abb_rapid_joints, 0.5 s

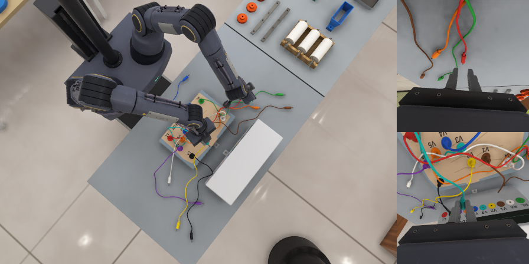R joints -36 43 -13 88 -29 46 54, 552 -35 1032, 33 -7 -94, 20 98 -1, 11. L joints -16 51 -22 89 -47 43 109, 558 288 921, 15 45 -88, -95 31 -1, 22. Torso joints 576. Base. Camera 617 -150 2131, -10 11 -99, 78 63 -1
T_ROB_R: MoveAbsJ [-35.8,43.3,-13.3,87.8,-29.4,46.0,54.4], vmax, fine, tool0;
T_ROB_R: g_MoveTo 10.9;
T_ROB_L: MoveAbsJ [-15.7,51.2,-21.7,89.4,-47.2,43.4,109.3], vmax, fine, tool0;
T_ROB_L: g_MoveTo 21.9;
Set_torso [576.3];
Set_base [0.0,0.0,0.0];

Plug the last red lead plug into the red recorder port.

T_ROB_R: MoveAbsJ [-30.8,56.8,-7.9,73.6,-28.9,44.0,43.1], vmax, fine, tool0;
T_ROB_R: g_MoveTo 0.0;
T_ROB_L: MoveAbsJ [-15.7,51.1,-21.7,89.5,-47.2,43.4,109.3], vmax, fine, tool0;
Set_base [-0.2,0.0,0.0];
